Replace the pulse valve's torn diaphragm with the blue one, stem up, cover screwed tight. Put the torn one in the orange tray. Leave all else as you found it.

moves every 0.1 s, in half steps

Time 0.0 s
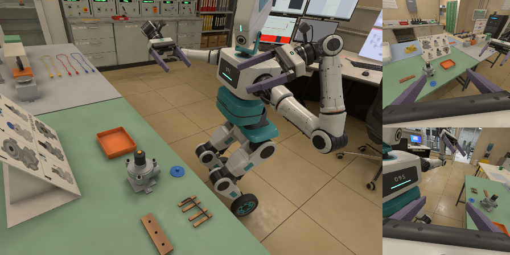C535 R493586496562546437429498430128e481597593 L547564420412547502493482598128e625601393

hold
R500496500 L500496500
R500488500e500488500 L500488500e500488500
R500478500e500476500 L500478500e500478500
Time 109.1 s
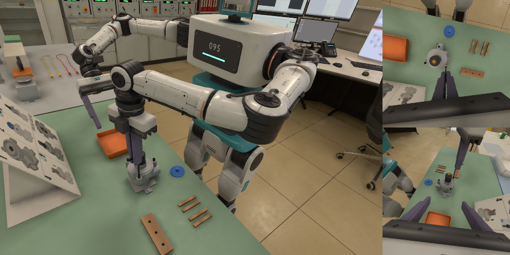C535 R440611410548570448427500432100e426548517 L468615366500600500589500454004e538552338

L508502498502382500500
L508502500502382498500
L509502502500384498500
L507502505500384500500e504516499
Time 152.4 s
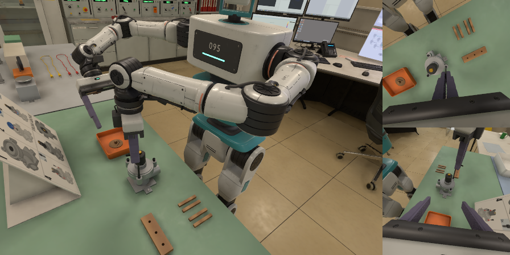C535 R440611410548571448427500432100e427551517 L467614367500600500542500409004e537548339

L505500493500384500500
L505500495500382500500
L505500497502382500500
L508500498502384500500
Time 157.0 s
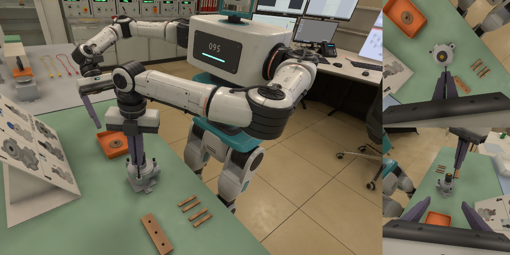C535 R440611410548571448427500432100e427551517 L469615366500600500599500490004e538549338

L492502502500616500500
L493502504500616500500
L495502505500616502500
L495502507500618502500
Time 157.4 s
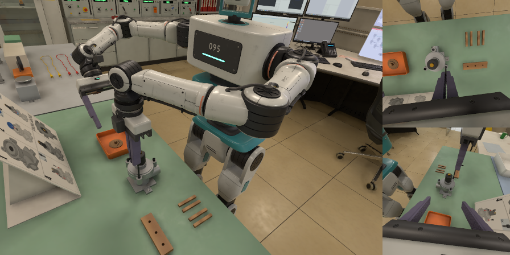C535 R440611410548571448427500432100e427551517 L467615367500600501555500417004e537549339

L498502509500618500500
L500502508498616500500
L501500506500590500500
L500494502500542500500
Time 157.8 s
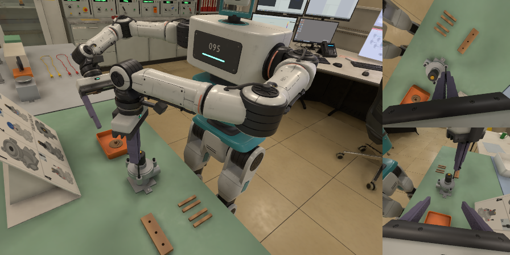C535 R440611410548571448427500432100e427551517 L467615368500600500477500403004e536549339

L500490500500484500500e498488500
L499490496500426500500e500488500
L501496494500394500500
L502500491500384500500
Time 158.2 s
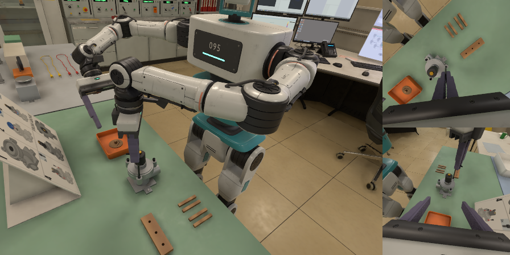C535 R440611410548571448427500432100e427551517 L467614367500600500520500402004e537547339

L503500493500384500500
L503500495500384500500
L505500495500384500500
L507500496502384500500
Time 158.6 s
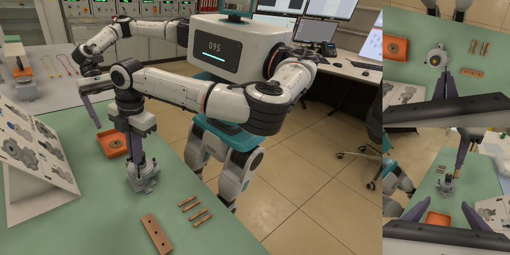C535 R440611410548571448427500432100e427551517 L468614366500600500589500454004e538548338

L508500498502382500500
L508500500500382500500
L507500503500384500500
L507500503500384500500
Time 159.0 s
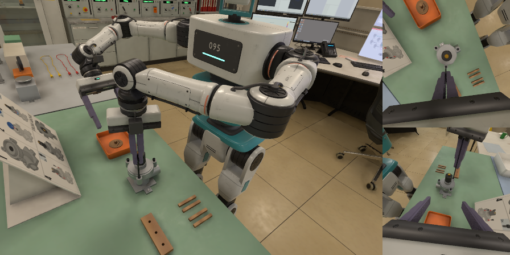C535 R440611410548571448427500432100e427551517 L470614366500600500591500541004e539548337

L507500505500382500500
L506500507500382500500e500492498
L504500507502384498500
L500500508502384500500
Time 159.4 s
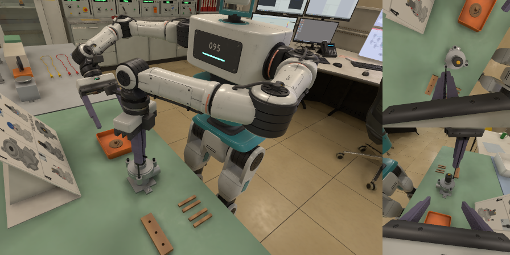C535 R440611410548571448427500432100e427551517 L471614367500600500525500597004e540547337

L500500508500382500500
L499500506500382500500
L495500507500384500500
L493500508500384498500
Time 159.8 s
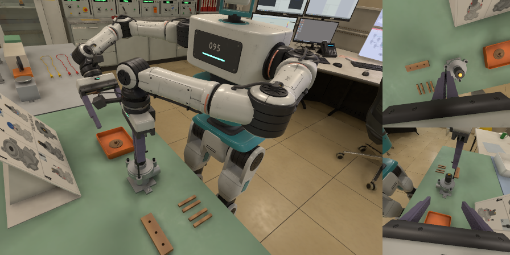C535 R440611410548571448427500432100e427551517 L470614369500600501440499580004e539548337

L495500505500384498500
L495500503500382500500
L492500500500388500500
L492498500500402500500
